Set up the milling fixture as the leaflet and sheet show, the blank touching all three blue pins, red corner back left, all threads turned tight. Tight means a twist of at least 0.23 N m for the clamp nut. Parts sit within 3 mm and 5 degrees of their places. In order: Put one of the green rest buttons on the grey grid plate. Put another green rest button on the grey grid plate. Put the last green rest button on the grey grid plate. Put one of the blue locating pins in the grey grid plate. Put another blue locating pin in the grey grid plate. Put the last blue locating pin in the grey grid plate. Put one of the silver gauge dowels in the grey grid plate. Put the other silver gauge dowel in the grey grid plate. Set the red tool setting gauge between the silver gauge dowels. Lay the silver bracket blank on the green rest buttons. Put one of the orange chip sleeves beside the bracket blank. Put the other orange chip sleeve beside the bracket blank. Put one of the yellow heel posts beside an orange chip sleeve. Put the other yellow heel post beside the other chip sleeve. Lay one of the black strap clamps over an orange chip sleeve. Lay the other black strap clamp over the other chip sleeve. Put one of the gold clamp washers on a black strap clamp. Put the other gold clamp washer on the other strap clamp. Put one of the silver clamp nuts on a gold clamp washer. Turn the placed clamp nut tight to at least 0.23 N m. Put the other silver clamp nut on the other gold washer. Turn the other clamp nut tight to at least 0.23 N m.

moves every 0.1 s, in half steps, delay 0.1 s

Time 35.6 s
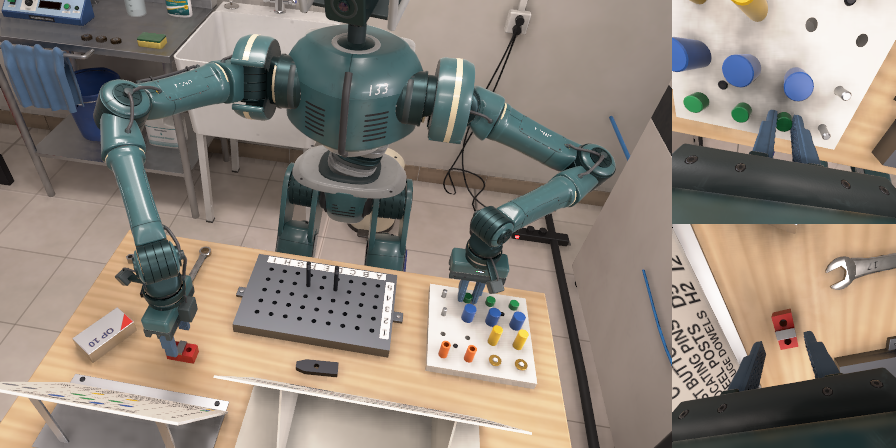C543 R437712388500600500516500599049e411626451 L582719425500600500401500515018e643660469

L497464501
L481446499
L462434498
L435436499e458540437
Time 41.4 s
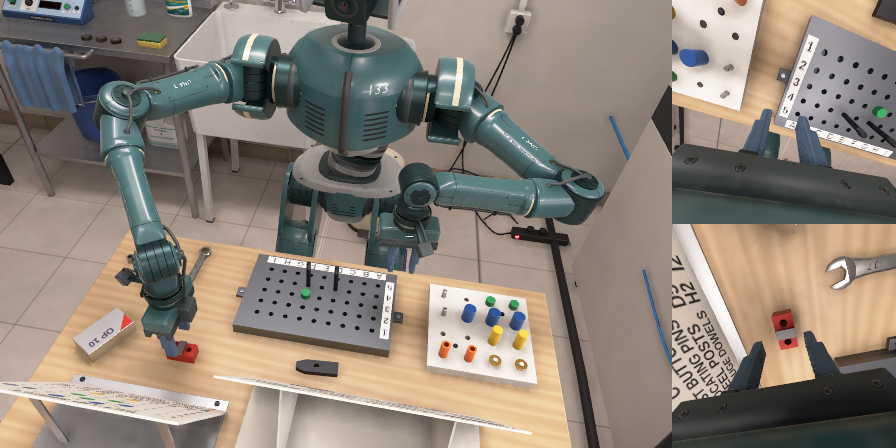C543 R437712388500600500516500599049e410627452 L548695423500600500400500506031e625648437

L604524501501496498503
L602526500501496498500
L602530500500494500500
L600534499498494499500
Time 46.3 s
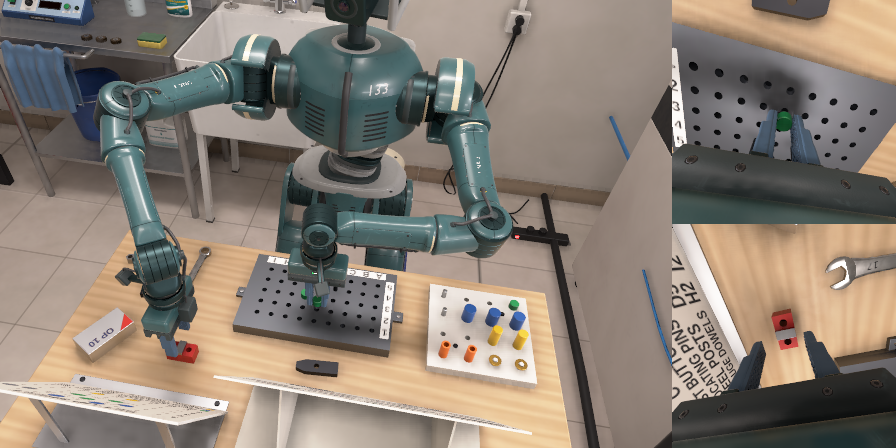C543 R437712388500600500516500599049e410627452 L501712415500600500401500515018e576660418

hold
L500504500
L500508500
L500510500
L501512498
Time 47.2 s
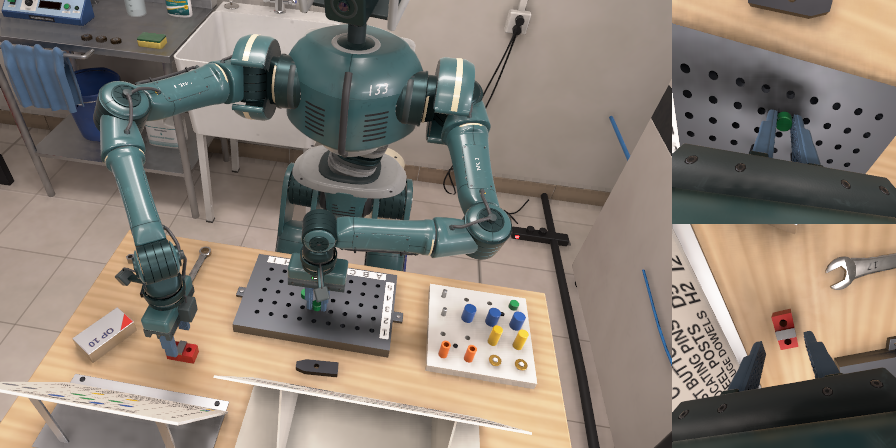C543 R437712388500600500516500599049e410627452 L501716415500600500401500515018e576662419

L500506500
hold
hold
L500502500501500498511
hold
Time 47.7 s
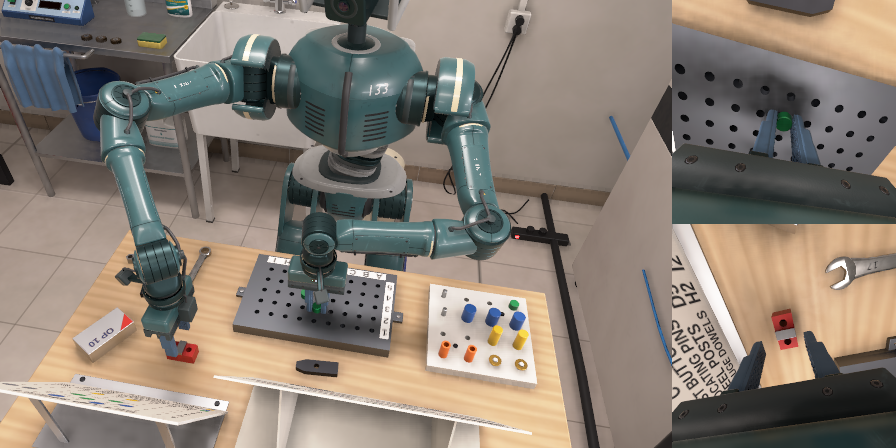C543 R437712388500600500516500599049e410627452 L501717415500600500401500515018e576662419

L500502500
hold
L500490500
L500472500
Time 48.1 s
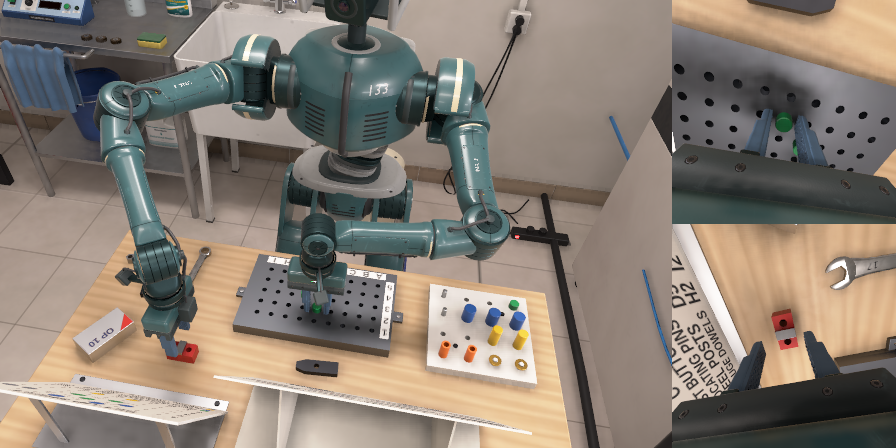C543 R437712388500600500516500599049e410627452 L501718415501600500401501515029e576662419

L520462502499498502500
L557464503499496502500
L587472504500492500500
L600480506501490498500
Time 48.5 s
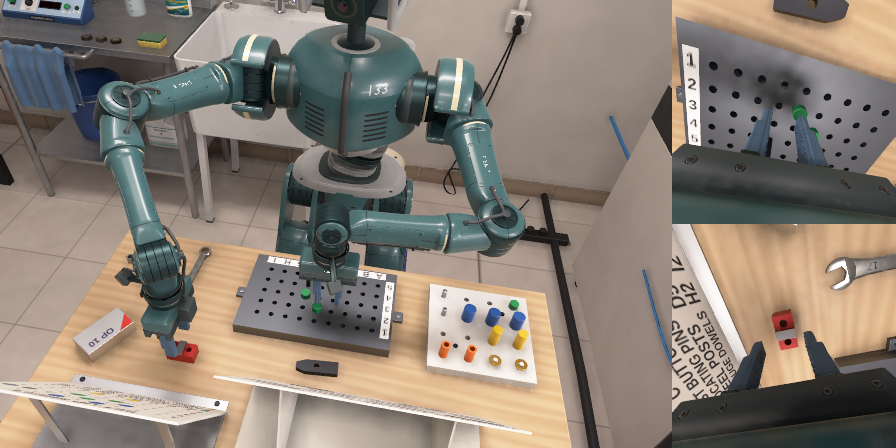C543 R437712388500600500516500599049e410627452 L509711415500600499401500513029e582659419

L608486506501488498500
L609492508502490501500
L612494507500490500503
L609496508501490498500
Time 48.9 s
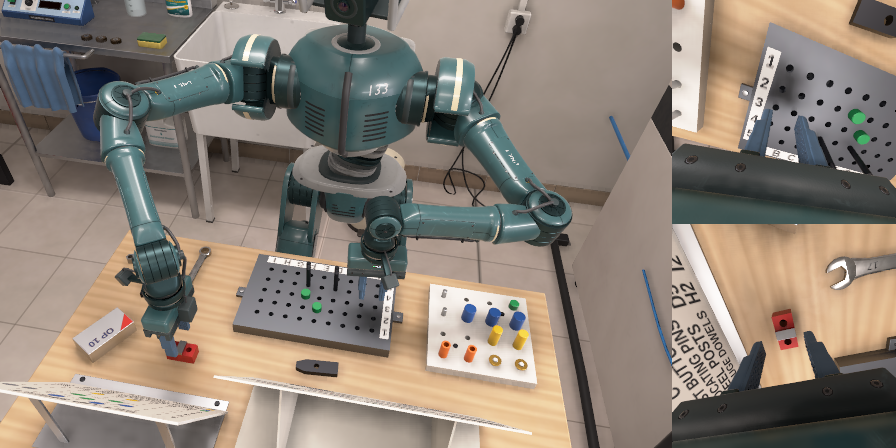C543 R437712388500600500516500599049e410627452 L531708417499600500400499505029e604657424

L609498508501488498500
L612498507500488500500
L610498506500490500500
L609502508501490498500
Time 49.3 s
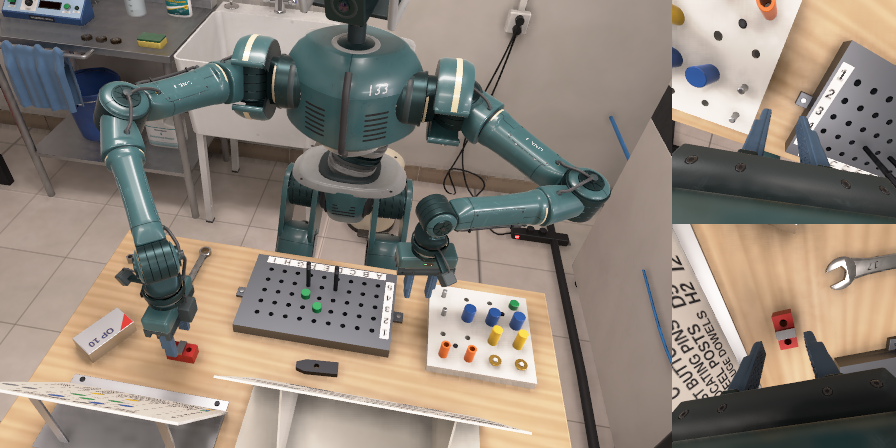C543 R437712388500600500516500599049e410627452 L555707418499600499400499497032e625653438

L609504508501488498500
L612504507500488500500
L609504508500490500500
L609506508501490498500
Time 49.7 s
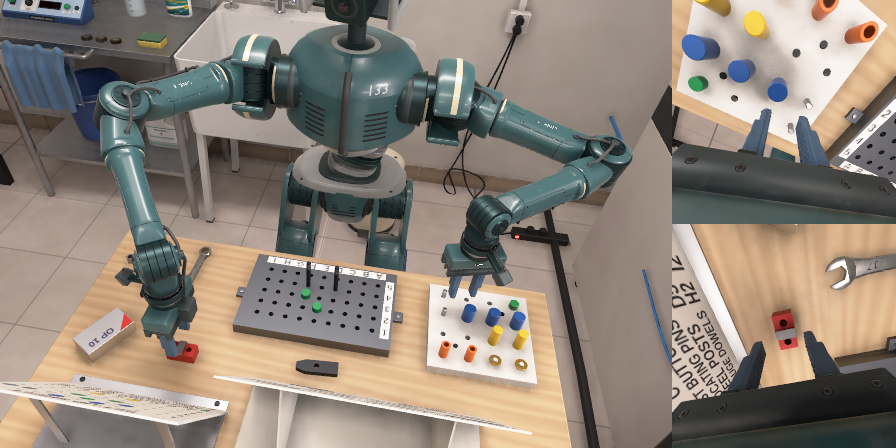C543 R437712388500600500516500599049e410627452 L578708420499600500401499489032e641647457

L606512505501490498503
L603516506500490500500
L586520506500492500500
L558524504498494499500
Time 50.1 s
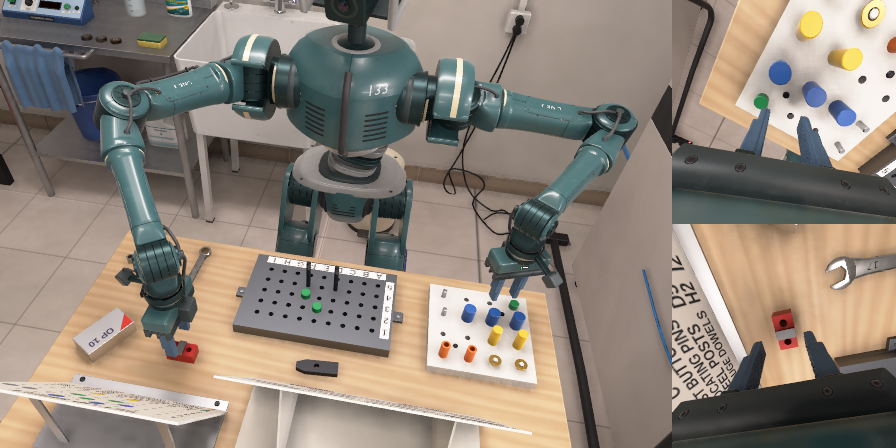C543 R437712388500600500516500599049e410627452 L601711421500600500402500481035e648639475

L530520502
hold
hold
hold
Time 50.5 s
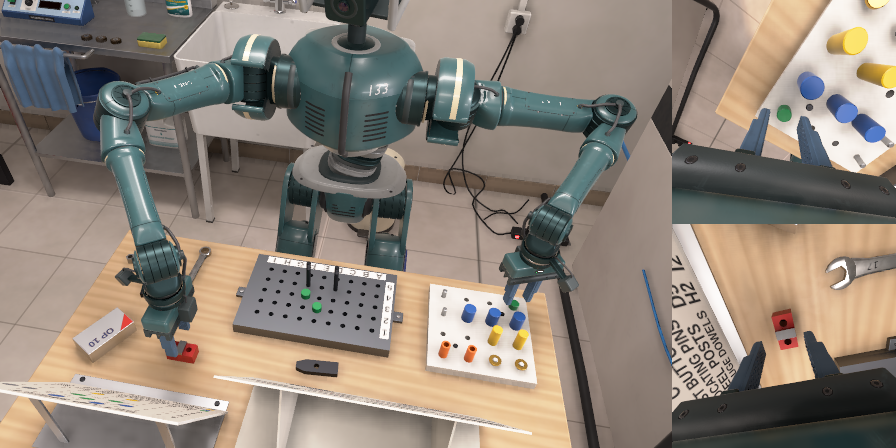C543 R437712388500600500516500599049e410627452 L606714422500600500402500480035e649637480

hold
L500512500
L500522500
L500526500
L498522499500498500500
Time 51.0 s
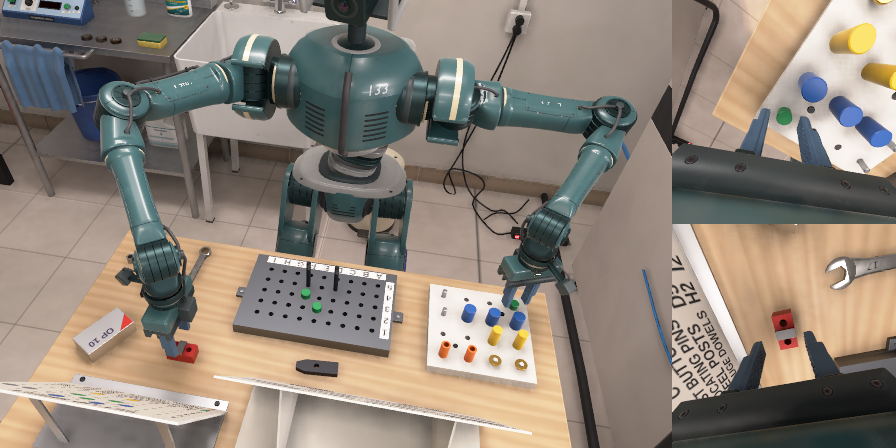C543 R437712388500600500516500599049e410627452 L606717422500600500402500480035e649638480

L500514500
hold
hold
L500500500500500500465
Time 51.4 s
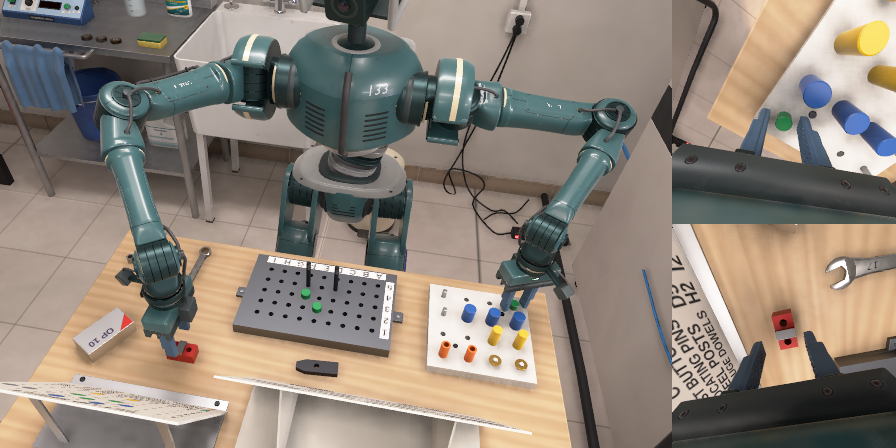C543 R437712388500600500516500599049e410627452 L606719422500600500402500479035e648638479

hold
hold
hold
hold
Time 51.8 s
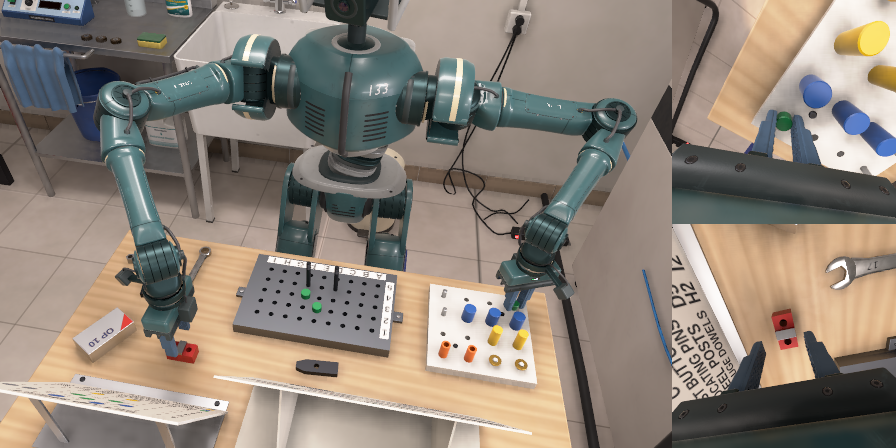C543 R437712388500600500516500599049e410627452 L606719422500600500402500479019e648638479

hold
L500496500
L500482500
L493466500500502500500
L464462499500504500500
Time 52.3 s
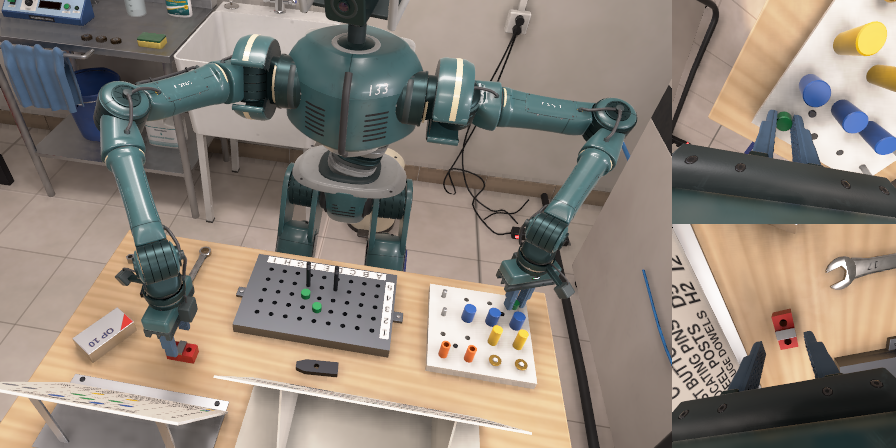C543 R437712388500600500516500599049e410627452 L606717422500600500402500479018e649638479

L428468499500508500500
L403478499500510500500
L393486499502512501500e474532421
L388492500502512501500e463532409
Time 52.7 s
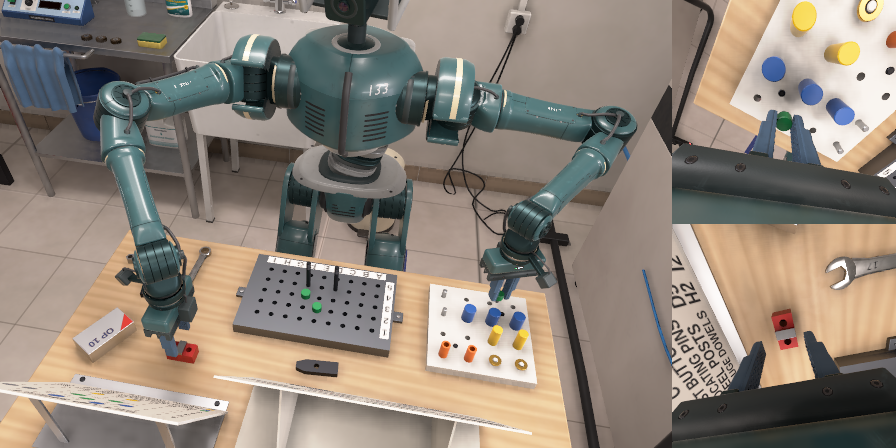C543 R437712388500600500516500599049e410627452 L593711421500600500401500484018e647641472

L386494499500512500500e454534405
L386496499500512500500
L388496500500512500500
L386498499500512500500
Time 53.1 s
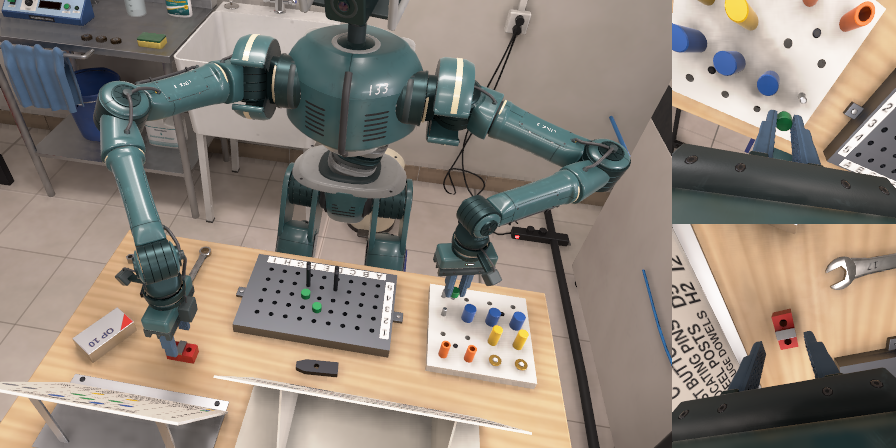C543 R437712388500600500516500599049e410627452 L569709421500600500400500493018e638649452

L386498499499512502500
L388500500499512502500
L388500500500512500500
L385502501502512501500
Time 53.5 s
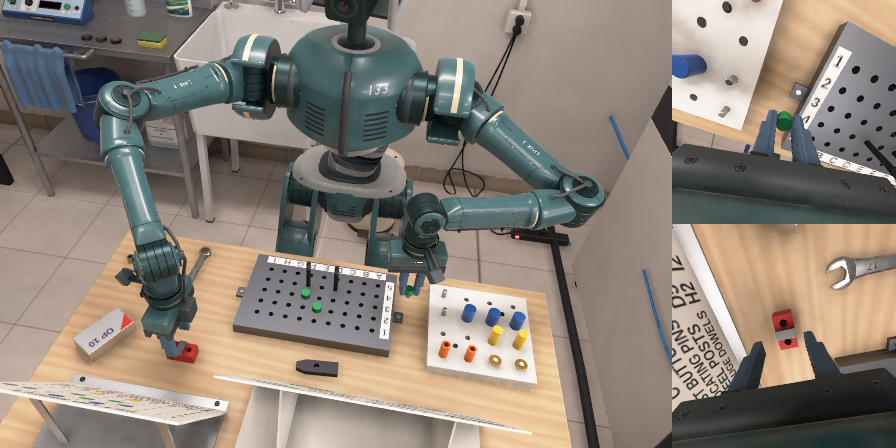C543 R437712388500600500516500599049e410627452 L546709421500600500400500502018e620656434

L386504499502512501500
L392508501499512502500
L398510500499512502500
L422512500499508502500
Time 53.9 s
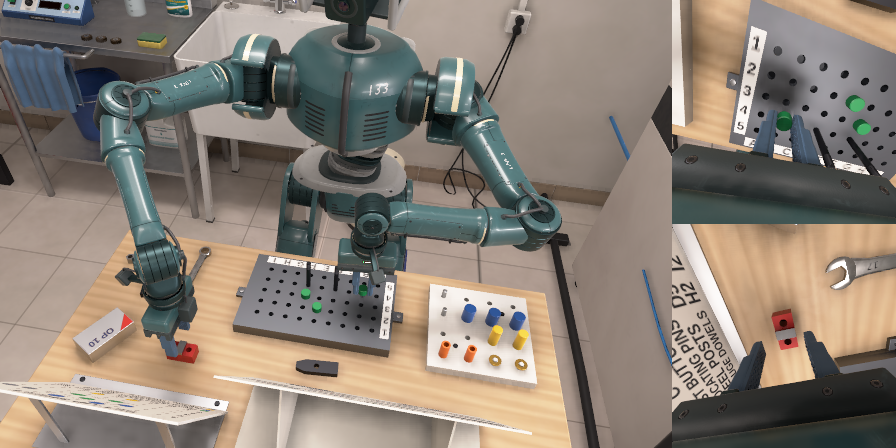C543 R437712388500600500516500599049e410627452 L522710421500600500401500511018e597660422

L450514499499506502500
L476510500
hold
hold
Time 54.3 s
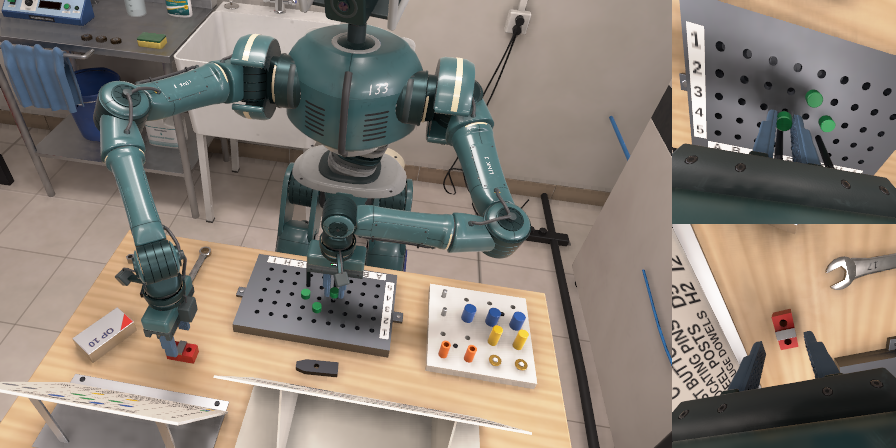C543 R437712388500600500516500599049e410627452 L509712421500600500401500516018e585661420

hold
L500502500
L500506500
L500510500
L500512500501500498500
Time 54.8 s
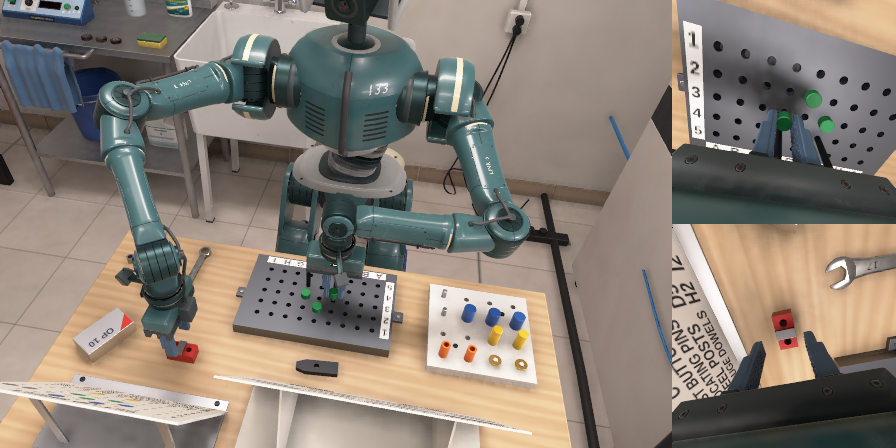C543 R437712388500600500516500599049e410627452 L509713421500600500401500515018e585662420

L500514500
L502516501
L502516501
L500512500
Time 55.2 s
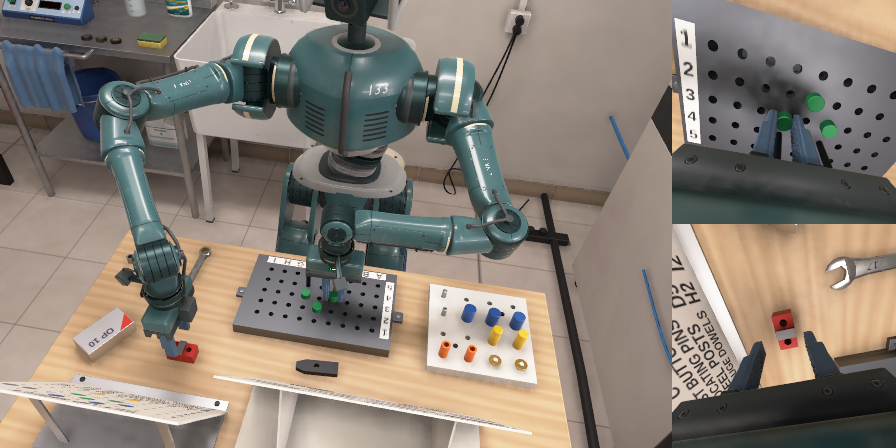C543 R437712388500600500516500599049e410627452 L509716421500600500401500515018e585663420

hold
L500502500
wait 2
L500502500500500500510
hold
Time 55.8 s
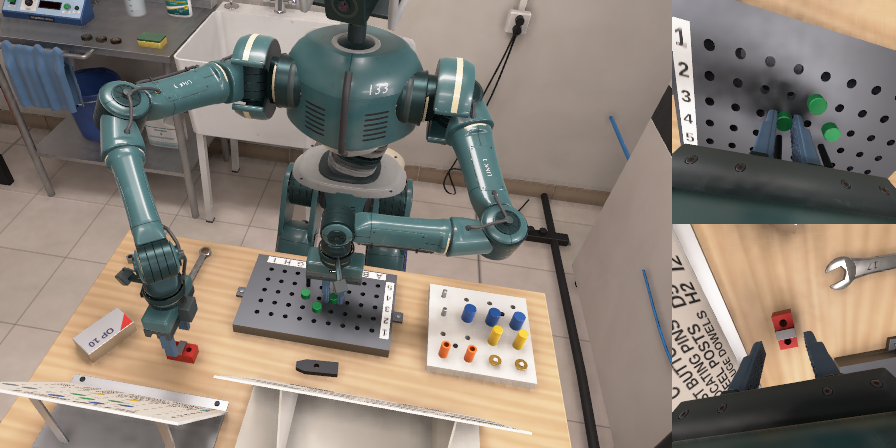C543 R437712388500600500516500599049e410627452 L509717421500600500401500515018e585664420

hold
hold
L500490500
L500474500
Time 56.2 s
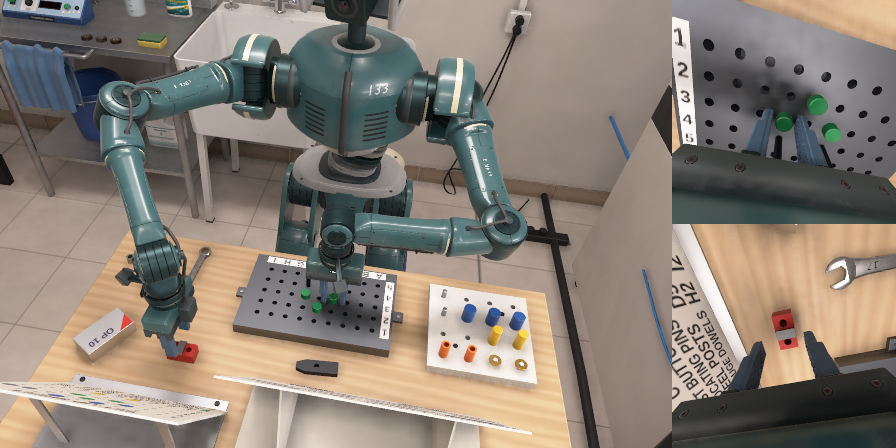C543 R437712388500600500516500599049e410627452 L509718421500600500401500515028e585663420

L519464496
L556464493500500500503
L587470490500500500504
L603478489
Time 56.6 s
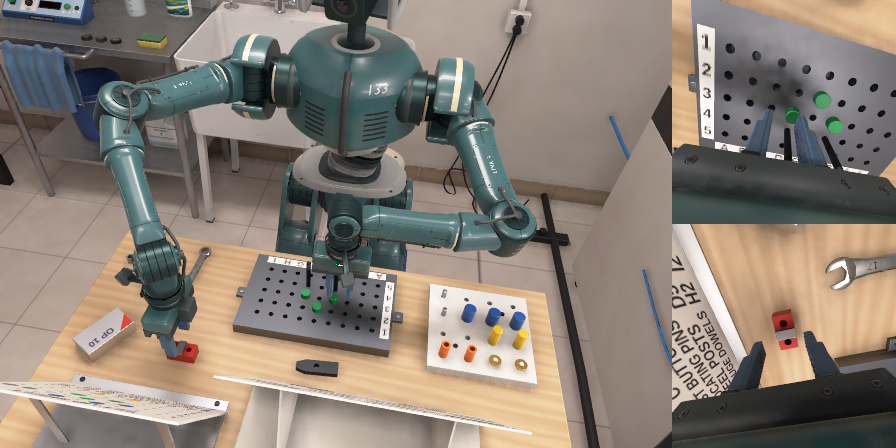C543 R437712388500600500516500599049e410627452 L517711420500600500401500515032e595659422

L606486488
L607488486
L608490488500500500503
L610492489
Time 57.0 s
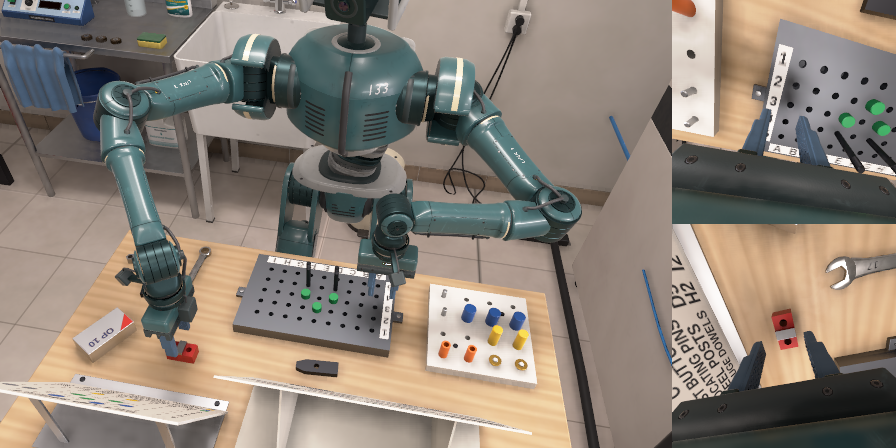C543 R437712388500600500516500599049e410627452 L537708418500600500401500515032e611656428

L607496489
L608498488
L608500488501500498504
L603502489
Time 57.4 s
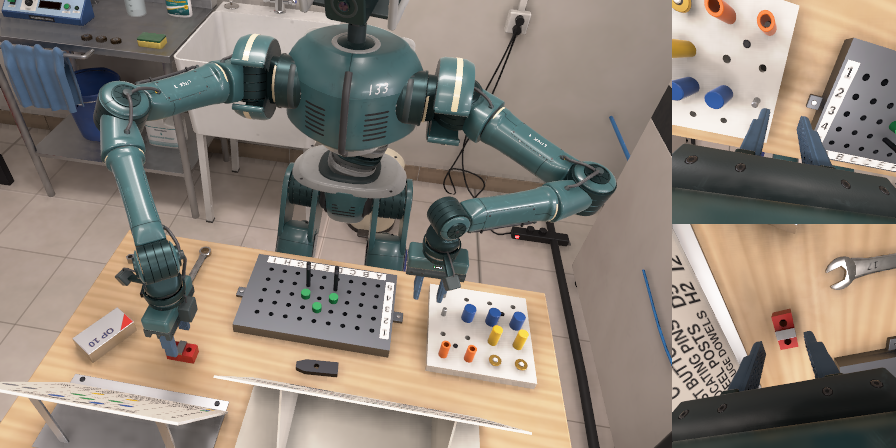C543 R437712388500600500516500599049e410627452 L563706415500600500401500516039e634650447

L585508490
L561512493
L535512495
hold
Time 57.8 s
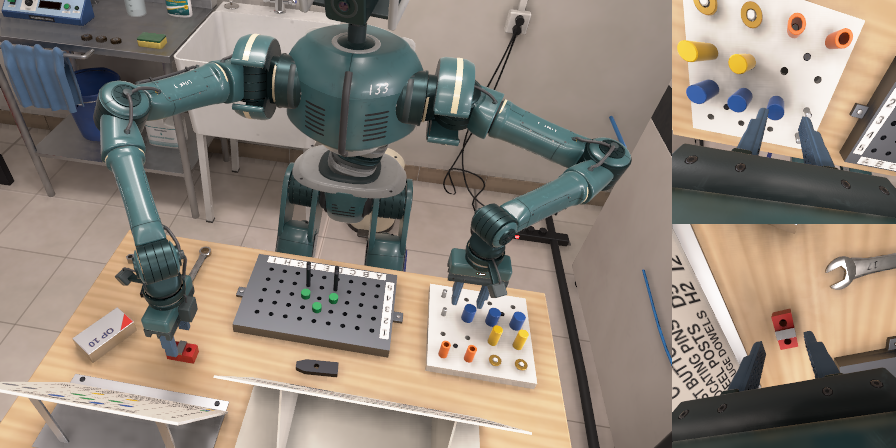C543 R437712388500600500516500599049e410627452 L579708413500600500401500516039e640647457

L503502499
hold
hold
L500516500
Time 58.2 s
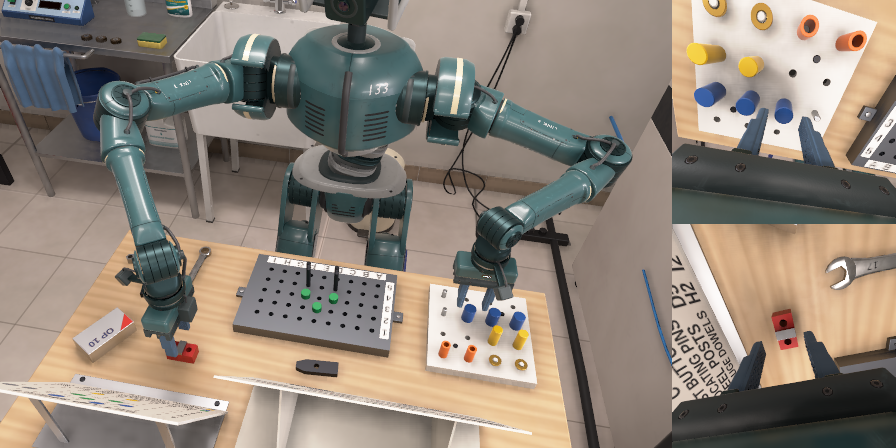C543 R437712388500600500516500599049e410627452 L580709413500600500401500516039e641647457

L500532500
L500536500
L500532500
L499520502
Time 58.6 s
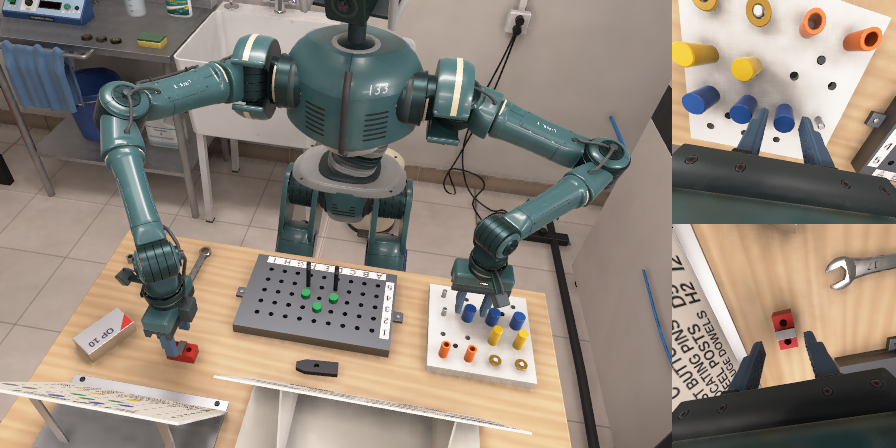C543 R437712388500600500516500599049e410627452 L580715413500600500401500516039e640648457

hold
hold
L500498500500500500460
hold
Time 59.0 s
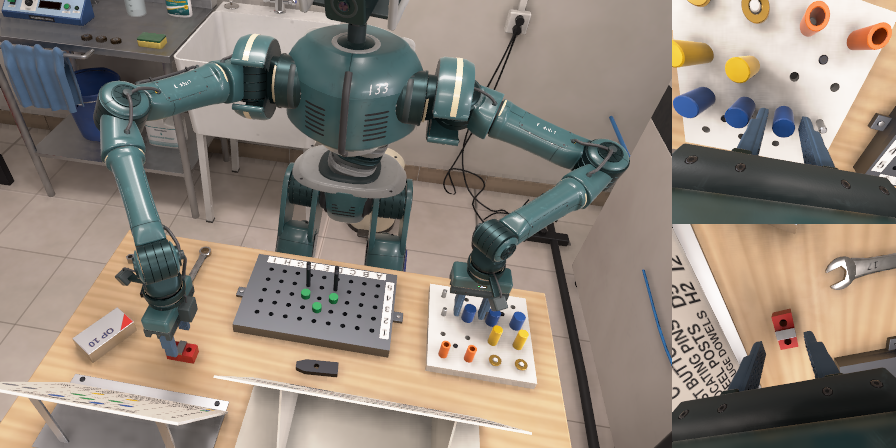C543 R437712388500600500516500599049e410627452 L580716413500600500401500516039e640649457

L501500498
hold
hold
hold
